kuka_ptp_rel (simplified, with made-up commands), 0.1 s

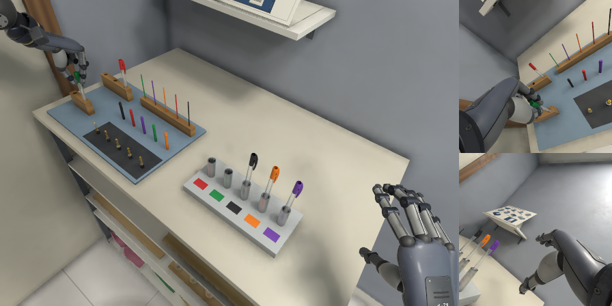R joints 11 61 -39 94 26 38 30, 542 -254 181, 67 61 -43, 32 28 90, 96, tips 15 -12 123, 21 106 124, 4 106 125, -13 107 122, -28 104 102. L joints 46 86 -67 97 68 -34 26, 496 510 124, -1 0 -100, -100 -7 1, 1, tips 15 -37 124, 24 -52 126, 6 -55 125, -10 -40 63, -22 -39 56. Torso joints 816. Base. Camera 214 -183 553, 58 38 -72, 61 -79 8

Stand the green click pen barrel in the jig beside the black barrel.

L: GRIP(0.0)
